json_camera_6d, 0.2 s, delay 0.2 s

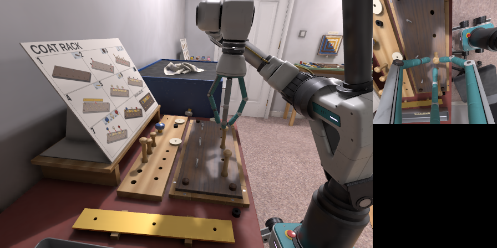R 118 -5 610, -3 91 42, 73 31 -61, 29, tips 0 -21 199, 18 10 199, -18 11 199. Base. Camera 362, 3 -91 -42
{"arm": {"position": [0.118, -0.005, 0.610], "rotation": [0.686, -0.288, 0.669, 0.727, 0.311, -0.612], "gripper": 0.029, "thumb": [0.000, -0.021, 0.199], "index": [0.018, 0.010, 0.199], "middle": [-0.018, 0.011, 0.199]}, "base": [0.000, 0.000, 0.000]}

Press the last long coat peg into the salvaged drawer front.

{"arm": {"position": [0.014, -0.005, 0.570], "rotation": [0.685, -0.288, 0.669, 0.728, 0.311, -0.611], "gripper": 0.030, "thumb": [0.000, -0.022, 0.200], "index": [0.019, 0.011, 0.200], "middle": [-0.019, 0.011, 0.200]}, "base": [0.000, 0.000, 0.000]}
